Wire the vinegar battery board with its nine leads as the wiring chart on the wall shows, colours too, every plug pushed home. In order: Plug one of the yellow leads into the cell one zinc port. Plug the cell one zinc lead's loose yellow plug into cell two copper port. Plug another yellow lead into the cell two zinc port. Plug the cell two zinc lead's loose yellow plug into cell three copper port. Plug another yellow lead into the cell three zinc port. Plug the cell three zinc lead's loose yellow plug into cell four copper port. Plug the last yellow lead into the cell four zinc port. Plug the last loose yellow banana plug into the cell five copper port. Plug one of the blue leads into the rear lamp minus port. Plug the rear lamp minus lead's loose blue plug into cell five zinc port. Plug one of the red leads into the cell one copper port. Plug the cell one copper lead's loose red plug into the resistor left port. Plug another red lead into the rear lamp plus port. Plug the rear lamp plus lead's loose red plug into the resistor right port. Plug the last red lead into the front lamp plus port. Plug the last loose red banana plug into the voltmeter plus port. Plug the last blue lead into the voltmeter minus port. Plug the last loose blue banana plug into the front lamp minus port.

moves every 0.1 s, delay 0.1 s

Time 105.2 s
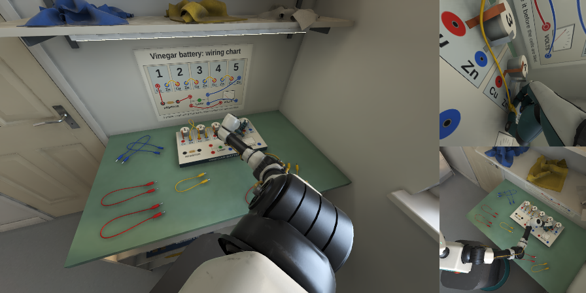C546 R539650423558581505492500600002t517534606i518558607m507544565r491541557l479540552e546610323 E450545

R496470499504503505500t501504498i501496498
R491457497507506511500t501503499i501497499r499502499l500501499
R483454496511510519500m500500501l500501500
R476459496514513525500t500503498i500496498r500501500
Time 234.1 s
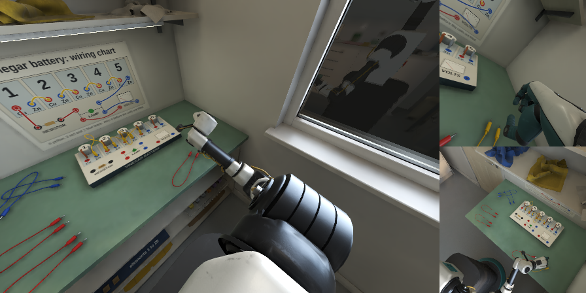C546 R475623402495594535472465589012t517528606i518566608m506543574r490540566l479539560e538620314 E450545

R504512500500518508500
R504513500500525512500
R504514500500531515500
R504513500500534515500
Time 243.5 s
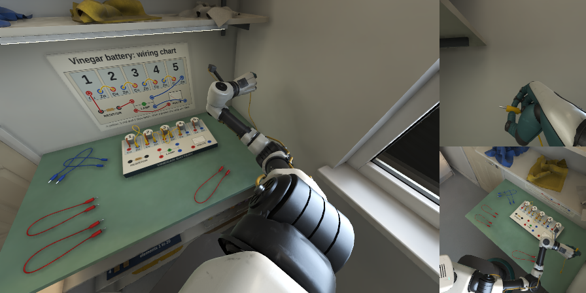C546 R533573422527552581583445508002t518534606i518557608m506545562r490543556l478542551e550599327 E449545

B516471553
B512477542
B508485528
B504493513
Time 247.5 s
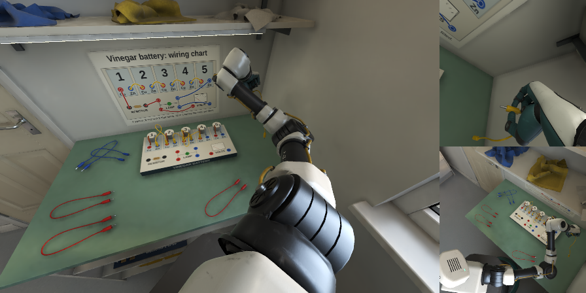C546 R539584414547588498515495599002t518534606i518557608m506545562r490543556l478542551e559580337 E450545

R497523490481488502500t501508496i502492496
R496522489483492504500t500507497
R492524488486496505500t500509496i501491495
R487528486490498505500t500508496i500492496
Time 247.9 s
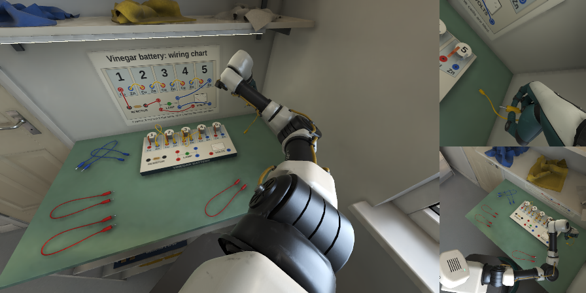C546 R538594409546587481499522598002t518534606i519557608m506545562r490543556l478542551e563576336 E450545

R482531485494501506500t501506497i501493497
R478532485496503508500t501507496
R474533485497502509500t500506497
R471532485498500509500
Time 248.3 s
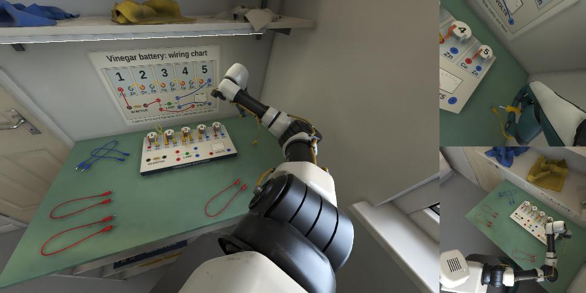C546 R530608403538588472498531595002t518534606i519557608m506545562r490543556l478542551e564579335 E450545

R469530486498494509500
R468527487498488509500t501506497
R469523489498483508500t501507497i501492496
R470520491498479508500t501506497i501493496
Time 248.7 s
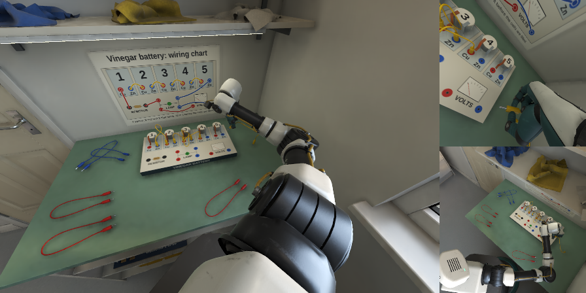C546 R517621398530592473483533593002t518534606i519557608m506545562r490543556l478542551e564585332 E450545

R471516494498474508500
R473513497499471507500t500507497
R476510500500468507500t500509496i501491495
R479508501500465507500t501510495i502490494
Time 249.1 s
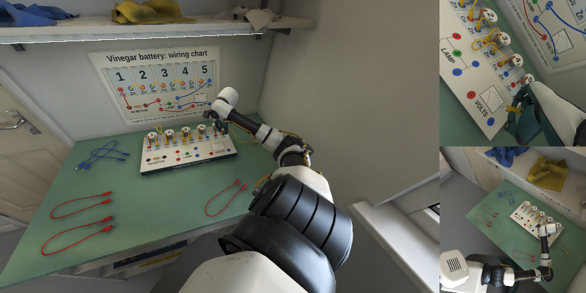C546 R506628396529594482446531578002t518534606i519557608m506545562r490543556l478542551e561591331 E450545

R483505504502464506500t501512494i502489493
R486504506504464506500t501513493i502487492
R488504506506464506500t501515492i502486491
R490503507508464506500
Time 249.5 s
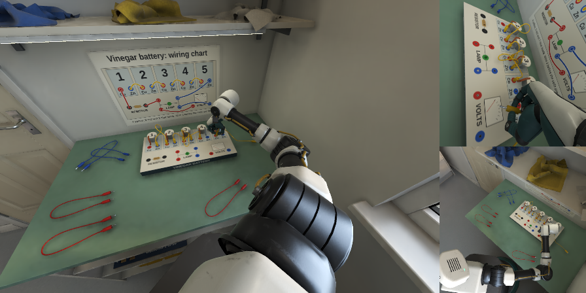C546 R499631399525597500412523541001t518535606i520557607m506545562r490543556l478542551e560592331 E450545

R491502507509465505500t502515492i501486491
R492502507510467505500
R491502507512468507500
R492502507513468508500
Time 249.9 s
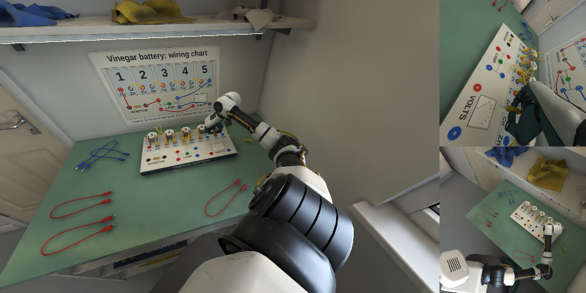C546 R494633403512597522401513495001t518535606i519556607m506545562r490543556l478542551e558592332 E450545

R493502507514470508500
R493503507515471509500
R492504508515473510500
R492506509515476512500
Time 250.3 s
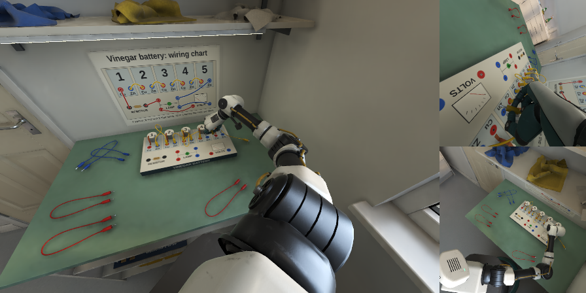C546 R490635407486590541410506456001t519535605i519556607m506545562r490543556l478542551e558591332 E450545

R493507509513481512500t501511495i502489495
R494508508511485510500t500507497i501493497
R494506506510489509500
R495505504509491509500t500507497
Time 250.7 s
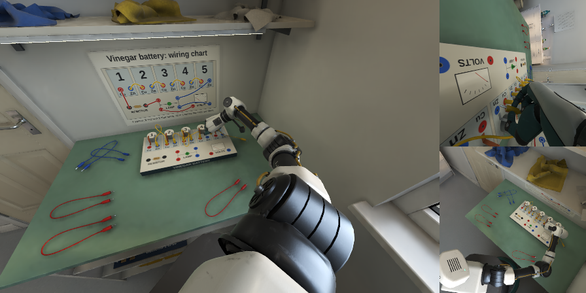C546 R486638412461578549424503435002t519535606i518557608m506545562r490543556l478542551e554593333 E450545

R496504503507493508500
R496504502505496506500
R497504501503498504500
R498504499501498503500
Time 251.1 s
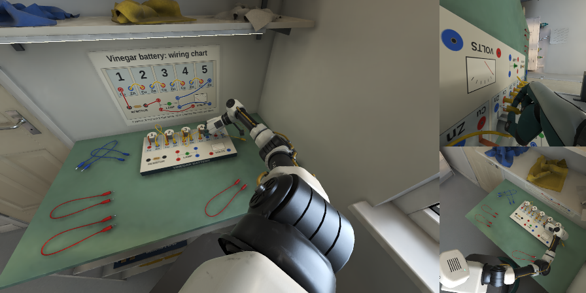C546 R484640414449568552429501429002t519534606i518557608m506545562r490543556l478542551e551594333 E450545

hold
R500499498
hold
hold
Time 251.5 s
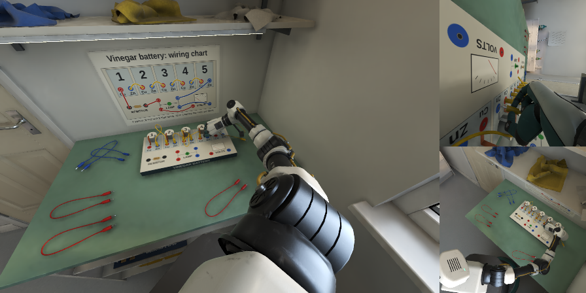C546 R484641414446567551431500428002t519534606i518557608m506545562r490543556l478542551e549595334 E450545

hold
hold
R499499502
R497501505
R494502504
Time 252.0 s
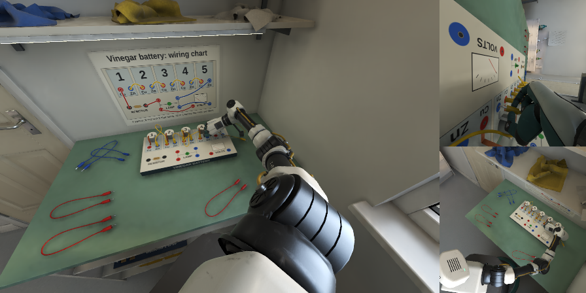C546 R483642415446567552430500428002t518534606i518557608m506545562r490543556l478542551e548595334 E450545

R493501501
R495500500
R495500500
R496500500
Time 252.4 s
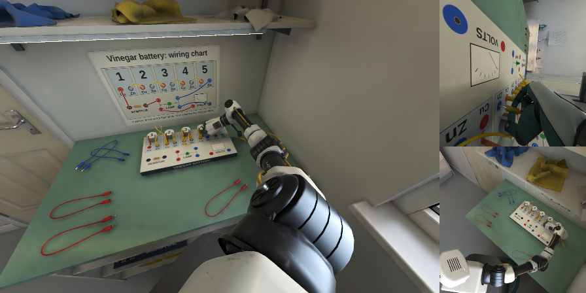C546 R481643416446567551431500428002t518534606i518557608m506545562r490543556l478542551e543596335 E450545

R496501499
R496500499
R496500499
R496500499
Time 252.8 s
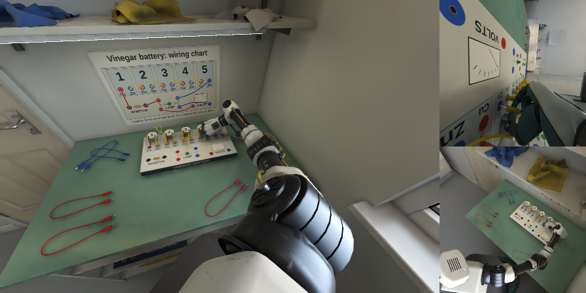C546 R479644417446567551431500428002t518534606i518557608m506545562r490543556l478542551e540596335 E450545

R497500499
hold
R500499499t500508496i502492495
R501499497t500508497i502492496
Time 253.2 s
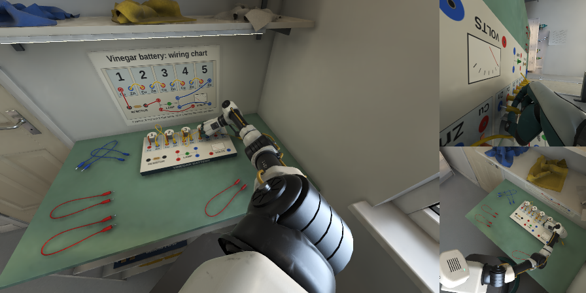C546 R478645417446567551431500428002t518534606i518557608m506545562r490543556l478542551e538596336 E450545

R503498496
R506497495i501492496
R507497495
R507498495
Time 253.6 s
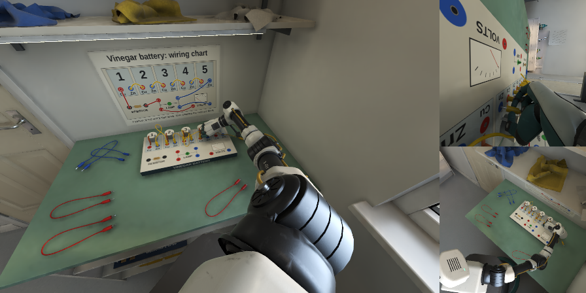C546 R480645416447567551430500428002t518534606i519557608m506545562r490543556l478542551e541597335 E450545

R505499495t501509495i502491495
R504499497t501511494i502489494
Rt501510495i501490494
Rt501510495i500489494
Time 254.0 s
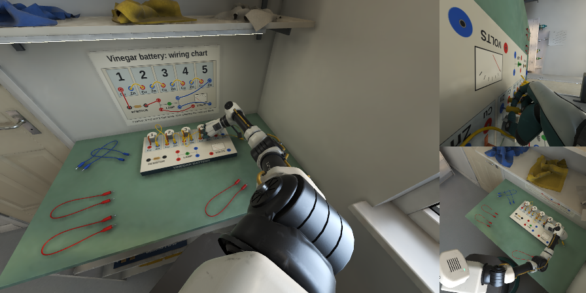C546 R481645415446567551431499428001t518535606i520557608m506545562r490543556l478542551e544597334 E450545

Rt501512494i501488493
R500498498t501510495i502489494
Rt501507497i502492496
Rt501509496i502491495
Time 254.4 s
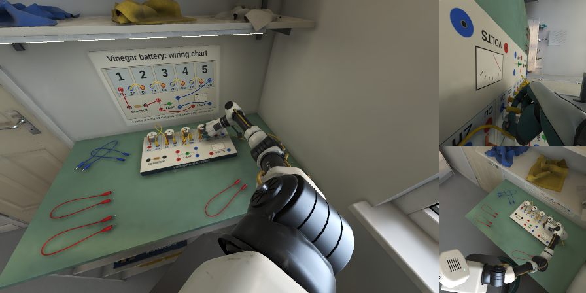C546 R482645415446567551430500428001t518535606i518557608m506545562r490543556l478542551e544596334 E450545

Rt501507497i502492496
Ri501492496
hold
hold
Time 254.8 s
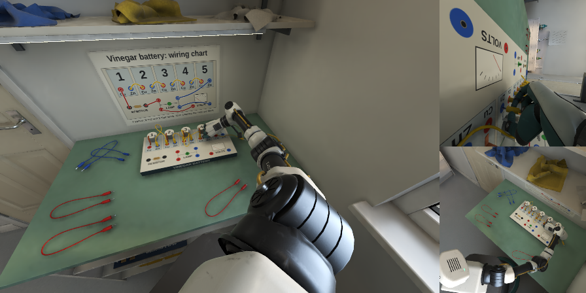C546 R482645415446567551430500428002t518534607i519557608m506545562r490543556l478542551e544596334 E450545

hold
hold
R500499498t501509495i502491495
R500501498t501512494i503489494
R500502498
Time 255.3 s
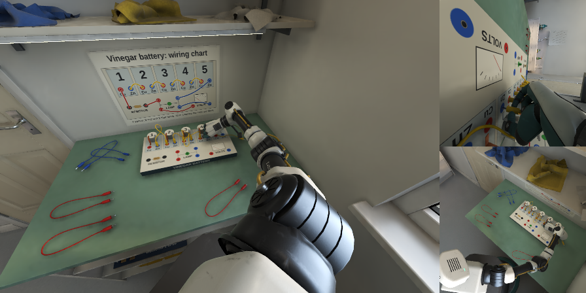C546 R482645415446567551430500428002t518534607i519557608m506545562r490543556l478542551e544597334 E450545

R501502499t501513493i500487492
R502503500t503515492i496486491
R502504500t504517490i497483489
R500503499t504519489i502480486
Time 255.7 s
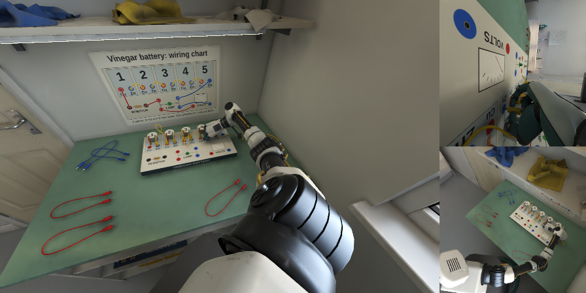C546 R482646416446567551430499428001t516536606i520558609m506545562r490544556l478542551e543597335 E450545

R499503498t504521487i505478484
R500503498t505523485i506476482
R500505498t505523485
R500507498
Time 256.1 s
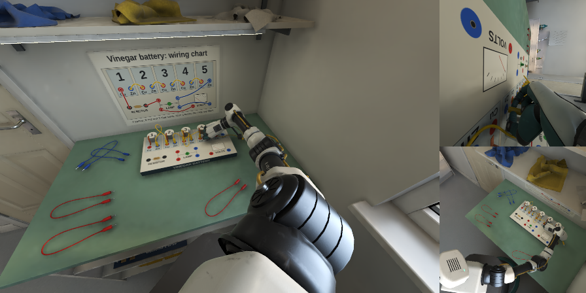C546 R482647416446567552430500428001t516536606i518558609m506545562r490544556l478542551e542597335 E450545

R500508498
R500508498
R500509498
hold
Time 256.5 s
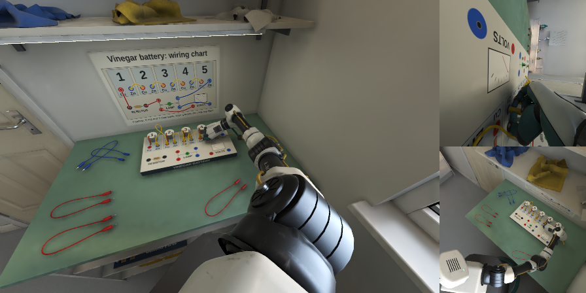C546 R482649416446567552430500428001t515536605i518558609m506545562r490544556l478542551e541597335 E450545

hold
hold
R499501498
R499498498t505516490i504483487m500499503r500499502l500499501
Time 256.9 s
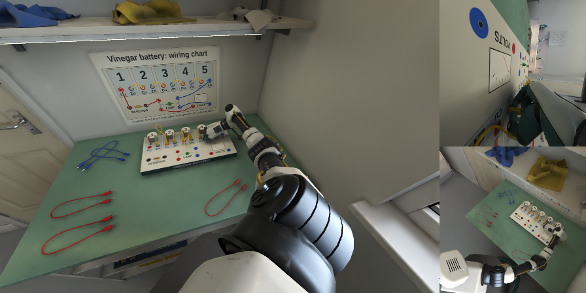C546 R482649416446567552430499428001t515536605i518558609m506545562r490544556l478542551e541597335 E450545

R499497498t503503497i501496495m500498507r500498505l501498505
R500496498t502494502i499507498m500500508r500496507l501497506
R502494496t502491503i499509499m500500509r500498508l501498506
R504490494t502491503i499509500m500500506r500499506
